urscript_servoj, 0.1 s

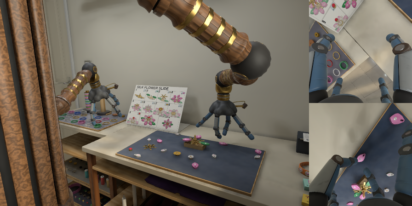R joints 46 58 -92 74 59 -80 -139, 739 -312 70, 0 0 -100, -98 18 0, 31, tips 0 -25 178, 146 0 158, 0 26 179, -145 0 159. L joints 6 0 10 120 5 -100 76, 582 354 144, 34 0 -94, 0 -100 0, 195, tips 0 110 179, 110 0 179, 0 -110 179, -110 0 179. Torso joints 492. Base. Camera -298 -603 470, 81 55 -21, 55 -83 -4
servoj([0.8075, 1.0078, -1.6019, 1.2835, 1.0299, -1.3939, -2.4220]) # right
rq_move(214) # right
set_thumb([0.000, -0.025, 0.178]) # right
set_index([0.146, 0.000, 0.158]) # right
set_middle([0.000, 0.026, 0.179]) # right
set_ring([-0.145, 0.000, 0.159]) # right
servoj([0.1070, -0.0064, 0.1668, 2.0985, 0.0951, -1.7511, 1.3295]) # left
rq_move(0) # left
set_thumb([0.000, 0.110, 0.179]) # left
set_index([0.110, 0.000, 0.179]) # left
set_middle([0.000, -0.110, 0.179]) # left
set_ring([-0.110, 0.000, 0.179]) # left
set_torso([0.492])
set_base([0.000, 0.000, 0.0000])

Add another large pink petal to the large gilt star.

servoj([0.8006, 1.0041, -1.6133, 1.2489, 1.0353, -1.3665, -2.5178]) # right
set_ring([-0.146, 0.000, 0.158]) # right
servoj([0.1070, -0.0074, 0.1668, 2.0975, 0.0953, -1.7493, 1.3292]) # left
set_base([0.000, 0.000, -0.0001])
